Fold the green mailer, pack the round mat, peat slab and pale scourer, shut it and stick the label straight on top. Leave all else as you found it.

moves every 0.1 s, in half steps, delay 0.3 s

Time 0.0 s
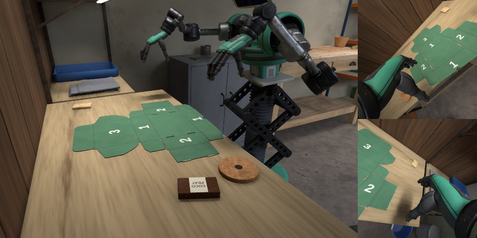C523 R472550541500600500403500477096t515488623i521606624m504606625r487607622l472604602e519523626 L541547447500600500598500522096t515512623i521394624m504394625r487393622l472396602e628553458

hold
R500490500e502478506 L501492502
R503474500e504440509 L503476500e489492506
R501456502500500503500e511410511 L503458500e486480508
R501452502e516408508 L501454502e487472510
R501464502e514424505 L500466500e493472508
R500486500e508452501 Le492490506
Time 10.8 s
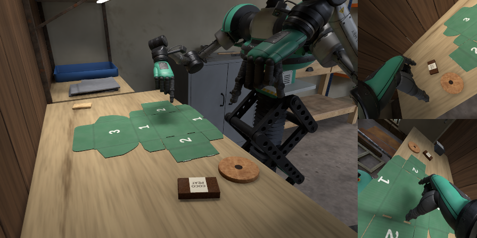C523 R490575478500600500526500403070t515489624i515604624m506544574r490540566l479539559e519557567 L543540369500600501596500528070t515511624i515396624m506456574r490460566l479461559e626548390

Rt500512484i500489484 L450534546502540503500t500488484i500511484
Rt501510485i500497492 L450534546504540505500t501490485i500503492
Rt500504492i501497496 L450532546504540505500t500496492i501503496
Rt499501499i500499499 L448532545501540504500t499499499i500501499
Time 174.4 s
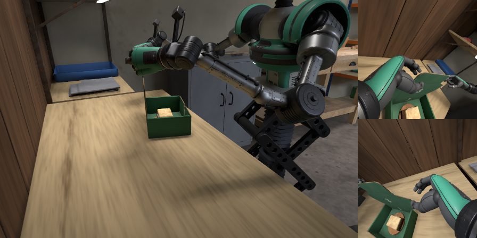C523 R459547514516550415402500482028t515525625i524568625m507568625r490540566l479539560e548550599 L472533438483531594598502517028t515474625i524432626m506431625r490460566l479461559e583556398

hold
Lt500493500i500506500m500505500
hold
Lt500494500i500507500m500505500
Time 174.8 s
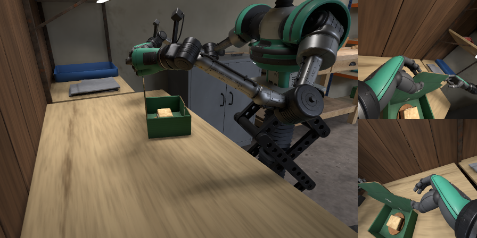C523 R459547514516550415402500482028t515525625i524568625m507568625r490540566l479539560e548550599 L472533440483531594598502517028t515474625i524432626m506431625r490460566l479461559e583556399

Lt500495500i500507500m500505500
Lt500495500i500507500m500505500
Lt500495500i499507500m500505500
Lt500494500i499507500m500505500
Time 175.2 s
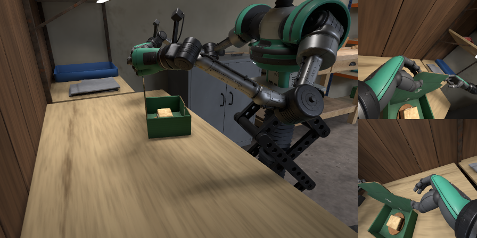C523 R459547514516550415402500482028t515525625i524568625m507568625r490540566l479539560e548550599 L472533440483531594598502517015t515468625i524439626m506437625r490460566l479461559e583556399

Lt500495500i500506499m500505500
L506502501500492503500i500504499m500505500
L507506502499478508500t500499499m500505500
L510510503499470516500t501486495i498509497m500504497r500500499l500500499e538520496
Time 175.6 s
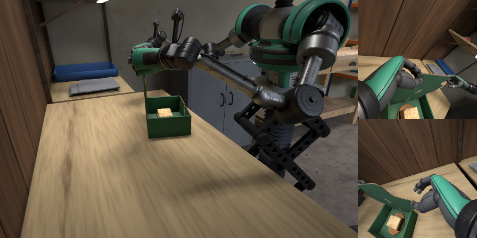C523 R459547514516550415402500482028t515525625i524568625m507568625r490540566l479539560e548550599 L472533440483531594598502517002t515462625i524446627m506443626r490460566l479461559e583556399

L514514505499468521500t502475490i496514495m499508495r500500497l500500497e542526503
L516514505498474527500t503467484i494518492m499511492e539530511
L516514505496482534500t503470486m499512493r500500497l501499497
R502502499499500498500 L514514505494494535500t502470485r500500497l501499498
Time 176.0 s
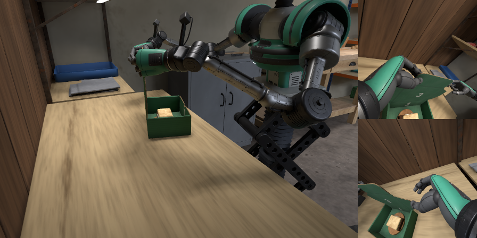C523 R459547514516550415402500482028t515525625i524568625m507568625r490540566l479539560e548550599 L472534440467529590594510531000t516461625i525447626m506447625r490460565l479461559e588559398

L512512503492504536500l501499498
L511510501488512534500r500500497l500500498
L511508501486516531500
L511506501483520531500i489520491m497510494r500499497l500500498
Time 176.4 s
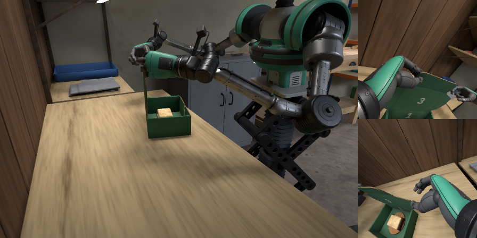C523 R460547514516550415402501482028t515525625i524568625m507568625r490540566l479539560e548550599 L475535440453523585587530539000t517460625i529448626m508447625r490460561l479460555e597564400

L512508503483522531500
L514510502483520533500
L514514502484514535500t499471486i491523490m500508496r499499499l500499499
L514518502485508537500
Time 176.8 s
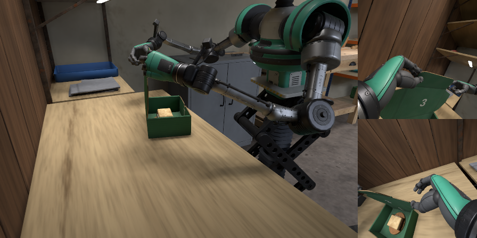C523 R459547514516550415402501482028t515525625i524568625m507568625r490540566l479539560e548550599 L477535441459522588582551526000t519459625i528446627m506449624r491459558l479460553e597569405

L517522502489504539500t498471486i491525489m501506497r499499499l500499499
L517528502490502540500
R500502500 L514532502492500539500t496472486i491527488r500499499
L508536501492500539500
